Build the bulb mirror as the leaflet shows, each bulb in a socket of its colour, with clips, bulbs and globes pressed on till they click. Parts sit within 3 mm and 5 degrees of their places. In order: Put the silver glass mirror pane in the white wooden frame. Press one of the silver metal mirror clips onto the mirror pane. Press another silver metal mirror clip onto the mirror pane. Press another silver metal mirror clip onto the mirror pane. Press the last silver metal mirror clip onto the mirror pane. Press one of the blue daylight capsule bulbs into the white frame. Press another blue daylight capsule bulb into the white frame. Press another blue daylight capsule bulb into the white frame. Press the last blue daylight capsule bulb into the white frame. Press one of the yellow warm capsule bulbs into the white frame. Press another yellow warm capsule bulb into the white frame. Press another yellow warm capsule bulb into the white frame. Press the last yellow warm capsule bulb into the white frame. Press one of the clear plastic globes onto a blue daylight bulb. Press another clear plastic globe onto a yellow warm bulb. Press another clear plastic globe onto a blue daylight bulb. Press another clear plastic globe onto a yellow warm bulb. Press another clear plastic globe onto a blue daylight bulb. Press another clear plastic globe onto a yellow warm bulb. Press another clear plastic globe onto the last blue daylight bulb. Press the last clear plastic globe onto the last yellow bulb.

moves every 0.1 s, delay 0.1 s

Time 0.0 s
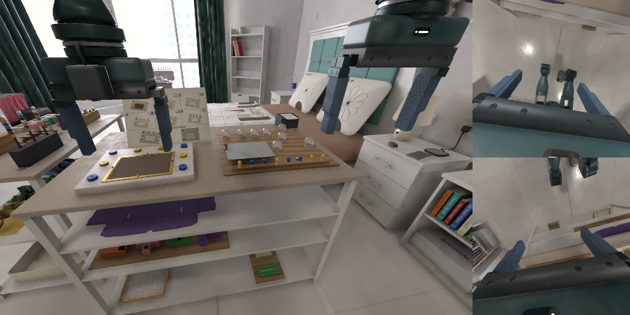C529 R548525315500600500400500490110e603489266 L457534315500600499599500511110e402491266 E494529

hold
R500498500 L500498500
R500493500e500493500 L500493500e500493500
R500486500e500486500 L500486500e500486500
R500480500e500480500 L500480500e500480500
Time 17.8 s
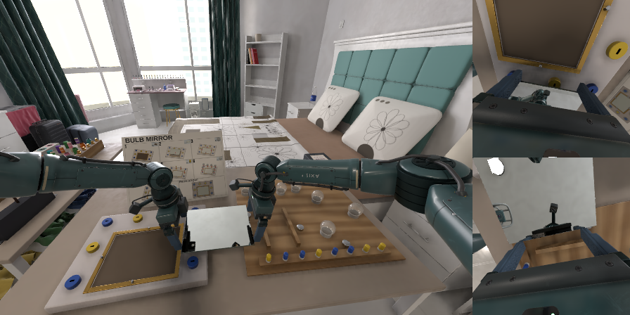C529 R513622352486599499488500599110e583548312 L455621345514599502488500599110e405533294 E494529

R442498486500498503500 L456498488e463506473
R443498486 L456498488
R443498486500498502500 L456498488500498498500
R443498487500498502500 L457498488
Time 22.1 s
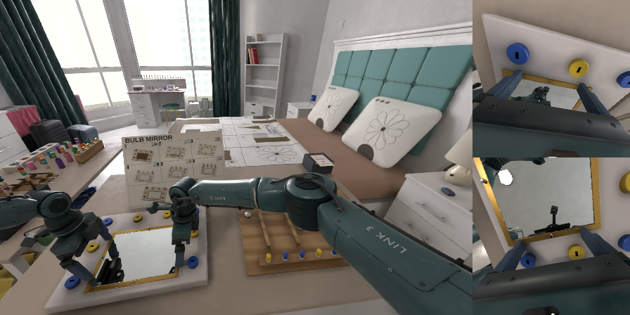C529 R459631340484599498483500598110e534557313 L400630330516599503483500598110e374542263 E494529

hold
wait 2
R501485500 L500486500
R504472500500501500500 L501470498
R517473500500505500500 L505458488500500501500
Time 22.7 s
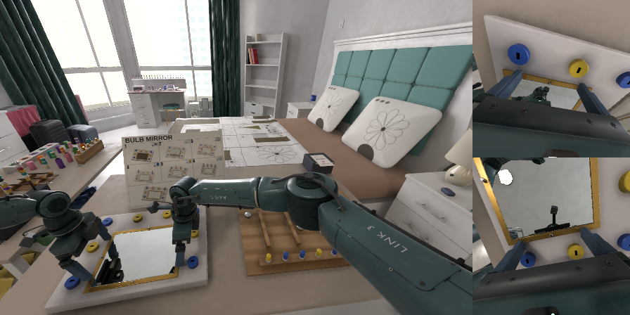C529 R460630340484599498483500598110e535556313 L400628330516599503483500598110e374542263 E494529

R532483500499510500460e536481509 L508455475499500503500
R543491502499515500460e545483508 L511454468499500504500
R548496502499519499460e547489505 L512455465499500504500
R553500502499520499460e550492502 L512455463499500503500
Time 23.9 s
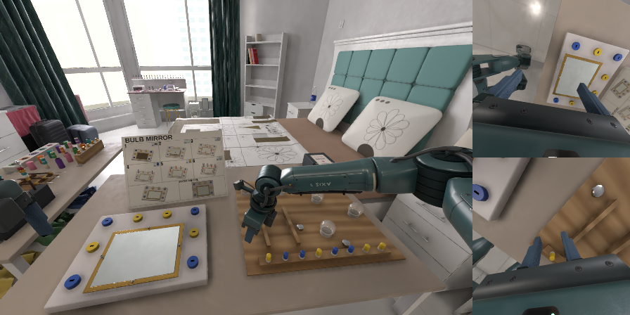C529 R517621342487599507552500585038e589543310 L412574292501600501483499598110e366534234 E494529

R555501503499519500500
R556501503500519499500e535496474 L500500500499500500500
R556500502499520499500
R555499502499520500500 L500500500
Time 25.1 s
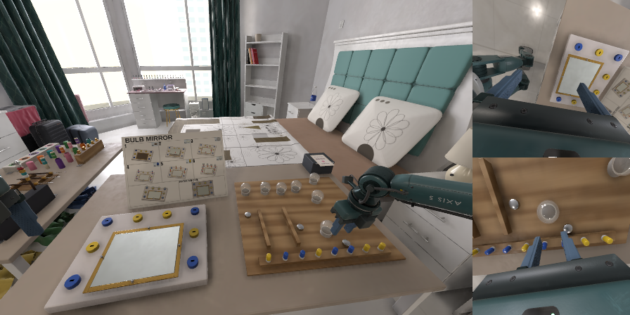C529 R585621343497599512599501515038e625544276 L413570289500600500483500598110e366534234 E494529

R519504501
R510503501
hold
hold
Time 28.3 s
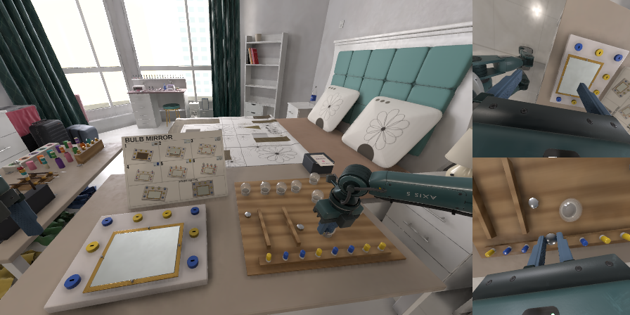C529 R568620343498599512598499518022e620542284 L413570289500600500483500598110e366534234 E494529

R441501497500493501500
R441500497500493501500e466496532
R441500497500493500500e463495531
R441500498500493500500
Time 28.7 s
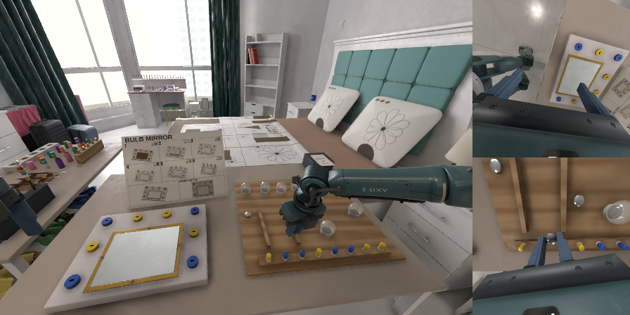C529 R543620342497599511596500528022e607541298 L413570289500600500483500598110e366534234 E494529

R441500498500493500500
R441500498500493501500
R441500497500493501500
R441500497500492501500
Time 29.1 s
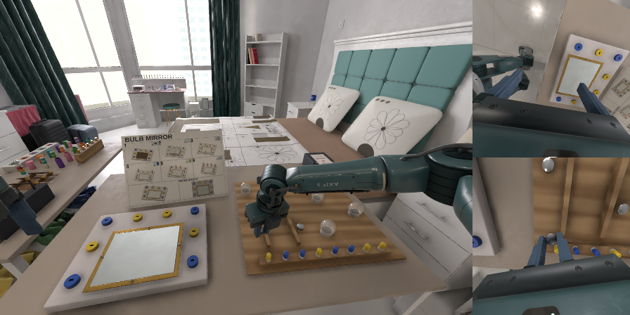C529 R518620342496599511593500538022e589541309 L413569290500600500483500598110e366533234 E494529

R442499498500493500500
R442500497500493500500
R442500497500493500500e447504508
R441500498500493501500e448504504
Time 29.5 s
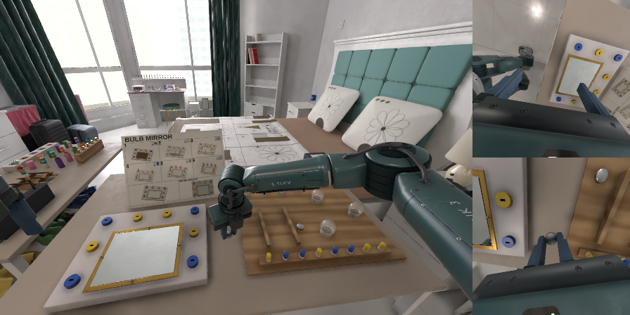C529 R494620341495599510588500548022e568544316 L413570290500600500483500598110e366534234 E494529

R442500498501493501500e446504500
R446501498501493501500
R451500498500493501500
R459503499500494500500
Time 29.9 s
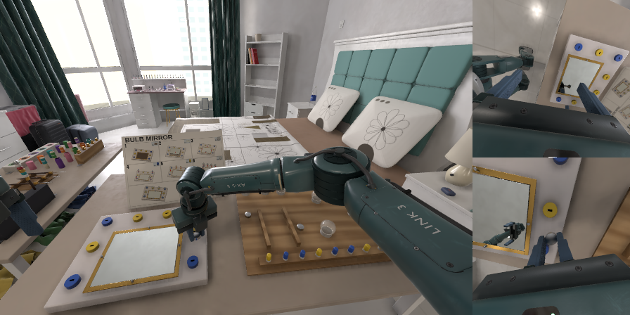C529 R470620341493599510583500556022e546546316 L413570289500600500483500598110e366534234 E494529

R469506499501496500500
R481508500
R491508500
R497505501
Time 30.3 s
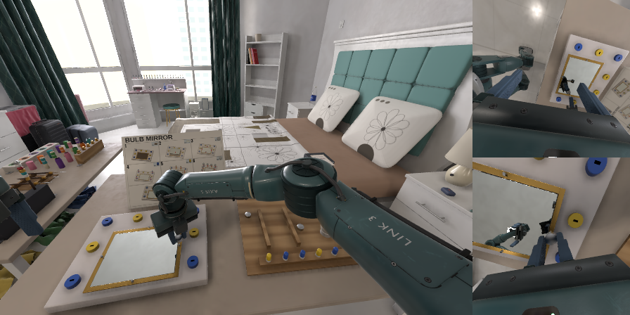C529 R458623341493599510580500560022e532550313 L413570290500600500483500598110e366534234 E494529

R499502500
hold
hold
hold
R501508500
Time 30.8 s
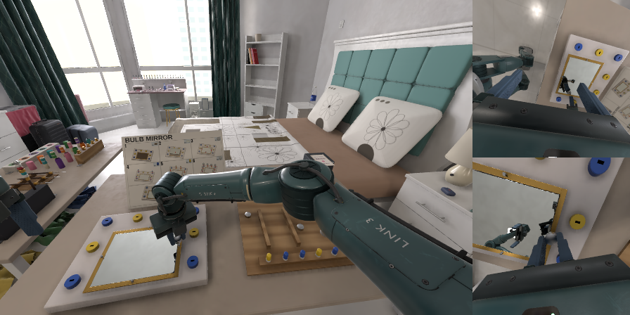C529 R458624340493599510580500560022e531550312 L413570289500600500483500598110e366534234 E494529

R501515501
R500517501
R500513500
R500508499
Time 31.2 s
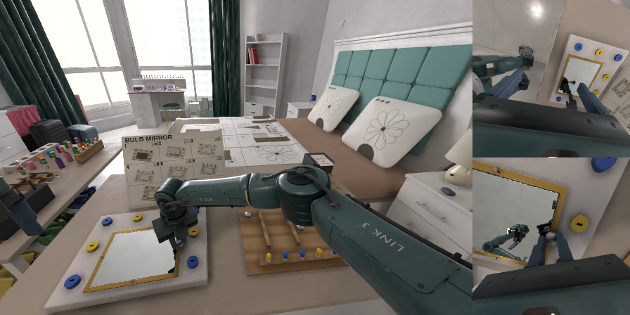C529 R458629341493599510580500560022e530553312 L413570289500600500483500598110e366534234 E494529

hold
hold
R501506500
R502509500
R502513500
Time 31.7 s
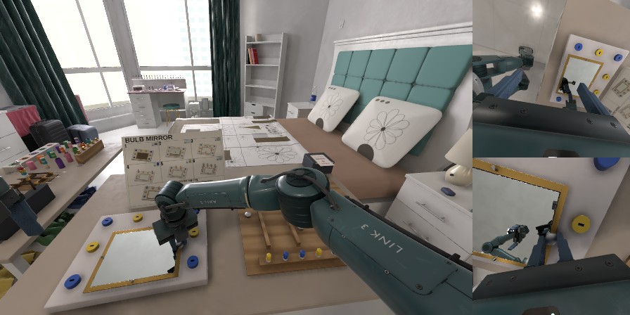C529 R458630341492599510580500560022e530554312 L413570290500600500483500598110e366534234 E494529

R503516499
R503516499
hold
hold
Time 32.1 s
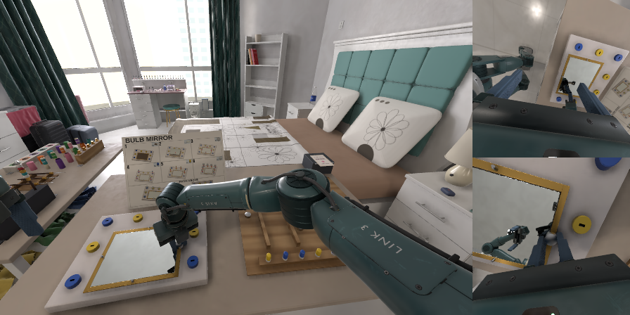C529 R458631341491599511579500561023e530555312 L413570290500600500483500598110e366534234 E494529

R502507500
R501502500498500498514
R501500500
hold
hold
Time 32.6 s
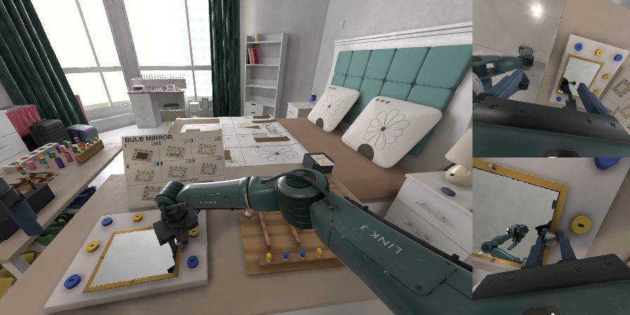C529 R458631341493599510580500561033e530555312 L413570289500600500483500598110e366534233 E494529

R499500500
hold
hold
hold
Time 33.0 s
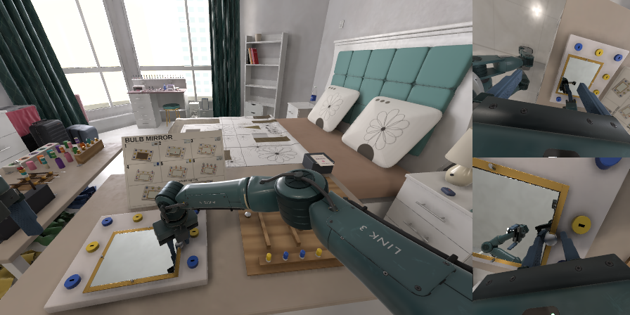C529 R458631341493599509580500561036e529555311 L413570290500600500483500598110e366534234 E494529

R501489499
R501476499
R503464497
R505461495
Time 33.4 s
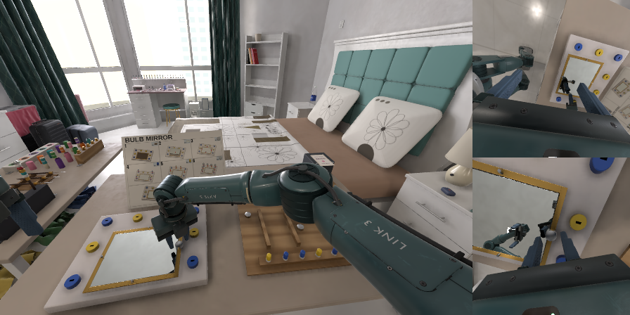C529 R458624340493599510580500560036e530552312 L413570290500600500483500598110e366534234 E494529

R506465495
R504476496500500500500
R502488498
hold
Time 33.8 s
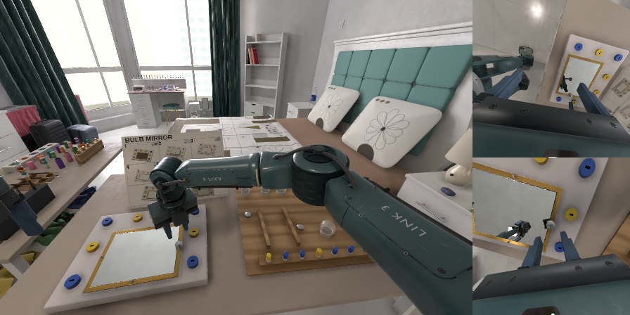C529 R460611338493599510580500560036e535544314 L413570289500600500483500598110e366534234 E494529

R500500500
hold
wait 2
B499499504
B499497515
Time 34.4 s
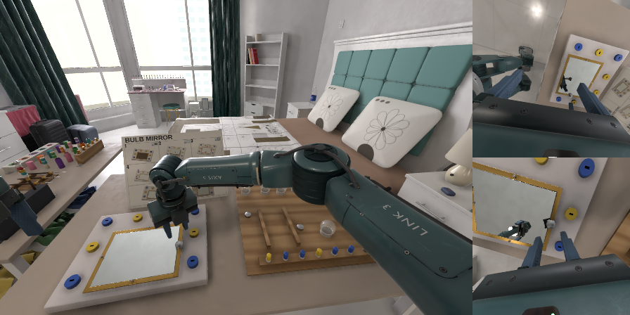C529 R460611338493599510580500560036e535543314 L413570289500600500483500598110e366534234 E494529

B499495531
B499492547
B499490560
B498488568
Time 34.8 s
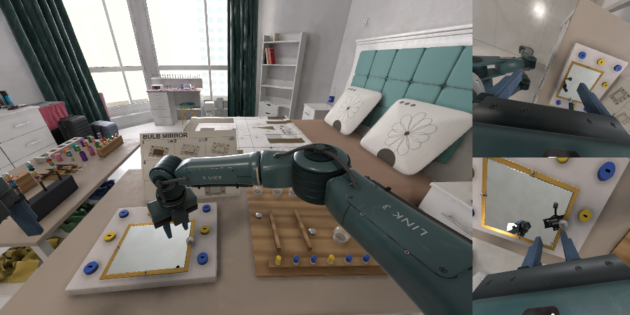C529 R460611338493599509580500560036e537543313 L413570289500600500483500598110e366534236 E494529

B498487572
B498487571
B499488565
B499490557
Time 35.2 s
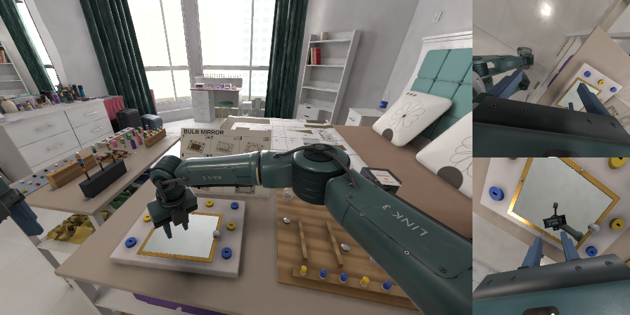C529 R460611338493599510580500560036e537543313 L413570290500600500483500598110e366534237 E494529

B499493544
B499495529
hold
hold
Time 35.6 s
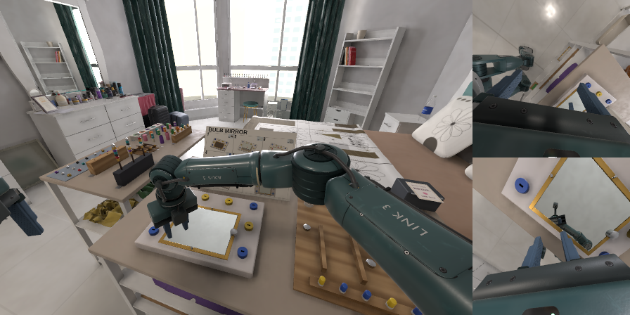C529 R460611338493599510580500560036e535543314 L413570290500600500483500598110e366534234 E494529

hold
hold
hold
hold
E498501
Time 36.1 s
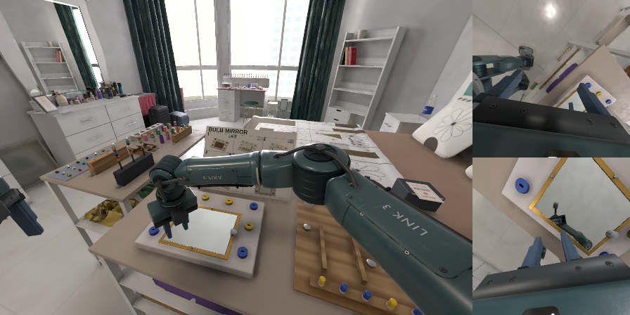C529 R460611338493599510580500560036e535543314 L413570290500600500483500598110e366534234 E494529

E482512
E455529
E430545
E424549
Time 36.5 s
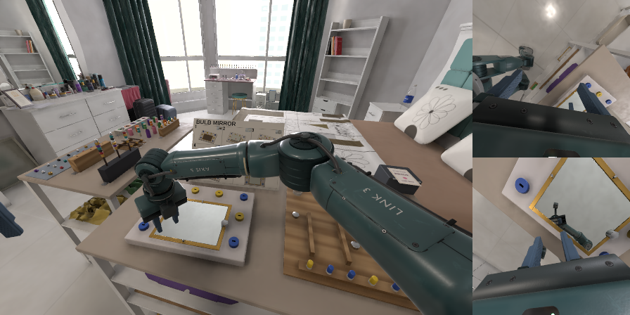C533 R449610334492599509573500568036e526542317 L407569281500600500473500596110e366532220 E488533

E441538
hold
hold
hold
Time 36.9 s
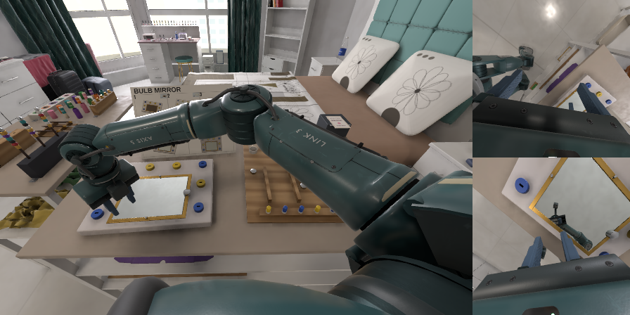C542 R425607320490599507555500584036e504539322 L398565258500600500451500587110e372529190 E474542

hold
hold
hold
R511501510501502500500
R523502521502505501500
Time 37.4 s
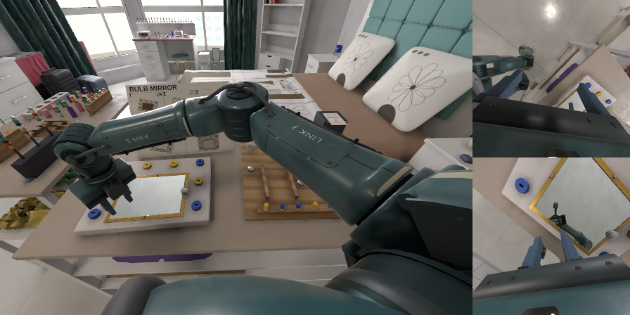C542 R425606320490599507554500584036e503538322 L397565258500600500450500587110e372529189 E474542

R534502531502508502500
R539502536502510502500
R542503539503510502500
R544504540503510501500
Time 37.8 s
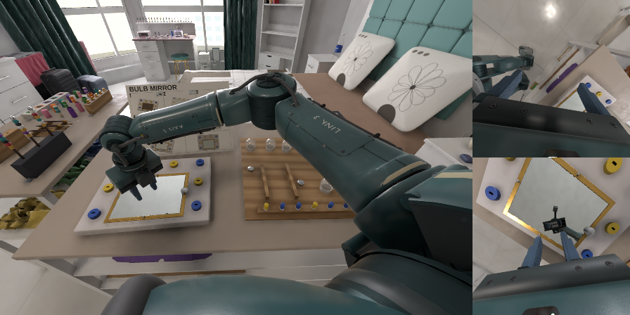C542 R440608333489599511564499577036e516537330 L397565258500600500450500587110e372529189 E474542

R544503539503510501500
R544503540503510501500
R543503540503510502500
R544503541503510502500
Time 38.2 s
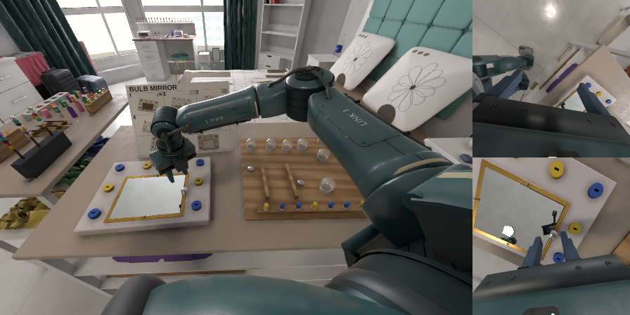C542 R458609350489598517575497567036e535536336 L397565258500600500450500587110e372529189 E474542

R544503540503510502500e539497502
R544504540503510501500
R543503540503511501500
R544503541503511502500
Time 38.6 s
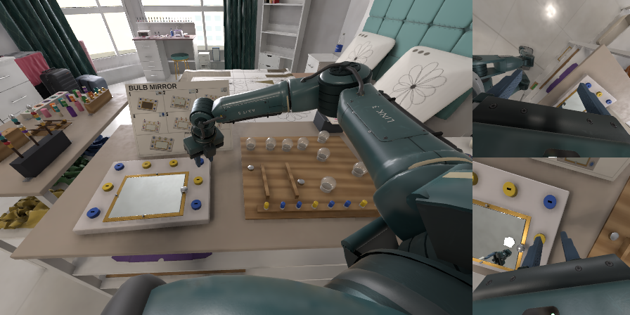C542 R477609366489597523584496555036e551535337 L397564258500600500450500587110e372529189 E474542

R545503540503510502500
R544503539503510501500
R544503540504510501500e522500496
R543504540504510502500
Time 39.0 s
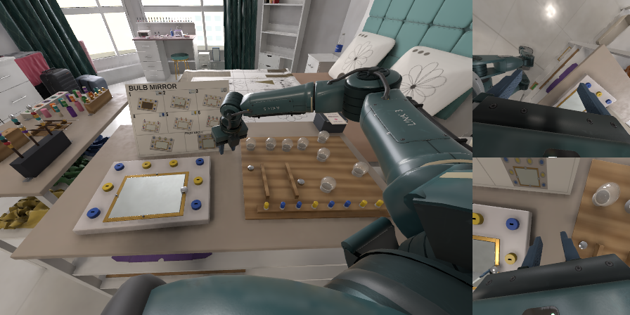C542 R496611383491595529591496541036e564537336 L397564258500600500450500587110e372529189 E474542

R544503540503510502500
R545504539503510502500
R544503539503510502500
R544503540504510501500
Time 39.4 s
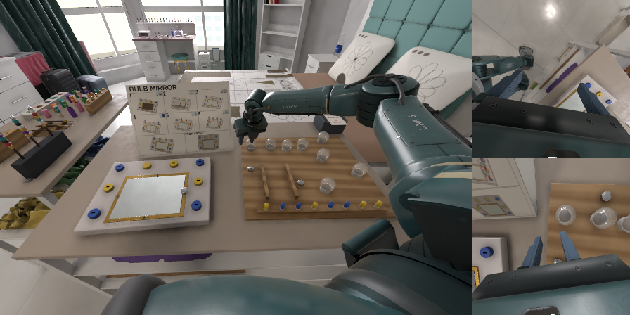C542 R515613399492594535596498527036e573539334 L397565257500600500450500587110e372529189 E474542

R544502540504511501500
R543503538503510502500
R541504536503511502500
R537504533503510502500
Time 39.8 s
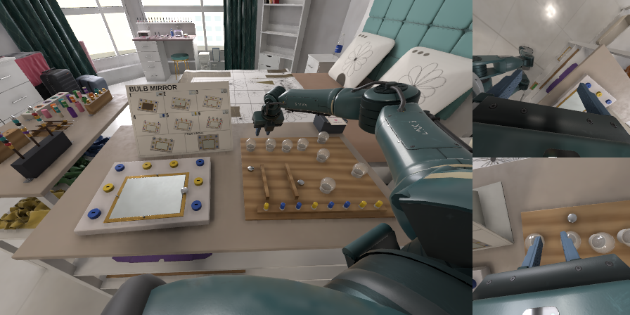C542 R534614415496592539599499513036e575542333 L397565258500600500450500587110e372529189 E474542

R525504523503506501500
R516504515
R507504507
hold
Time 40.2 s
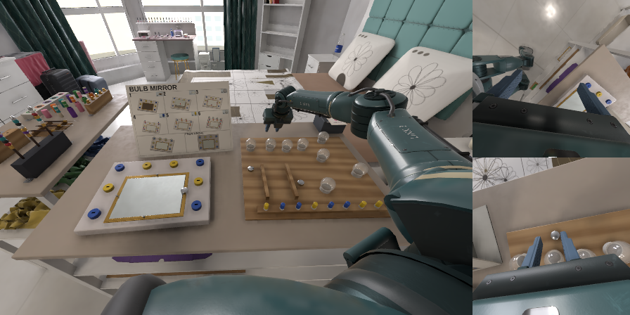C542 R544616424498591542600500505036e572546334 L397565258500600500450500587110e372529189 E474542

hold
hold
hold
R502509501499501500500
R503519503
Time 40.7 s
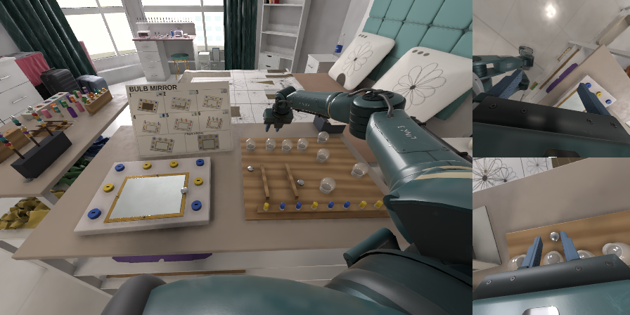C542 R543616424498590543600500505036e572547334 L397565258500600500450500587110e372529189 E474542

R502526502
R500526501
R500524500
R500520500
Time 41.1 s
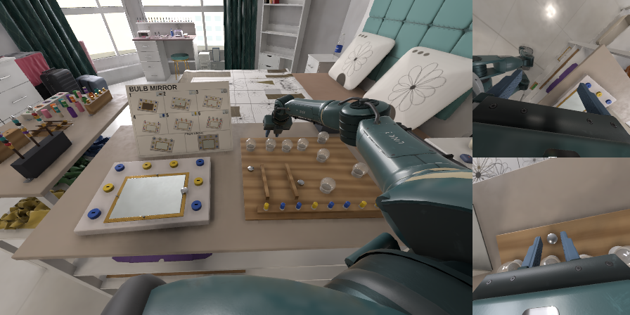C542 R544626425498591542600500504036e567552334 L397565258500600500450500587110e372529189 E474542

R500512500
hold
hold
R500499500500500500473
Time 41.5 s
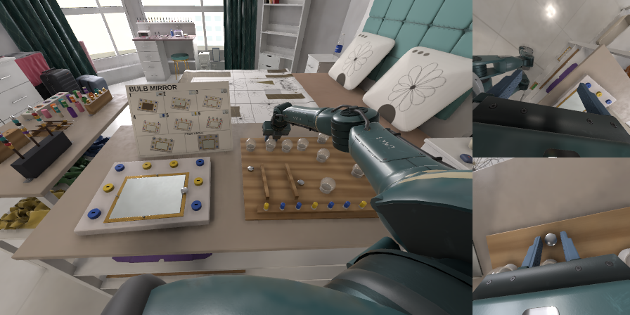C542 R544631425498591542600500505036e565555334 L397565258500600500450500587110e372529189 E474542

hold
R501500500
hold
hold
